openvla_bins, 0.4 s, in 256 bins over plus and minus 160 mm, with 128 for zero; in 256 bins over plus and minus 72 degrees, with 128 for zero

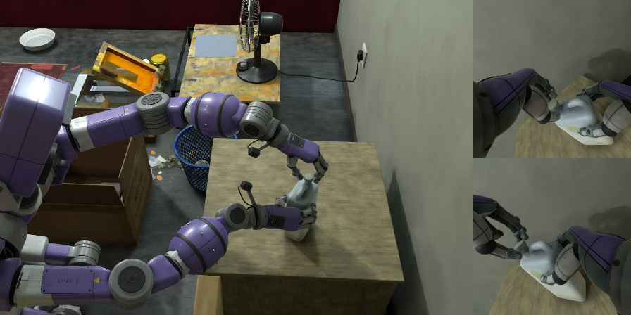R 174 125 1282, 49 -26 83, 85 37 -38, 54, tips 16 11 124, 22 80 125, 5 80 125, -12 81 122. L 193 52 1257, 25 70 66, -94 1 34, 29, tips 13 -23 124, 23 -67 125, 6 -67 124, -10 -44 56. Camera 1660, -1 -70 -72

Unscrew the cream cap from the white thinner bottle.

128 128 128 128 128 128 104 129 128 128 128 128 128 127 128 128 128 128 128 128 128 128 141 158 155 79 129 127 128 128 126 129 128 127 129 128 131 136
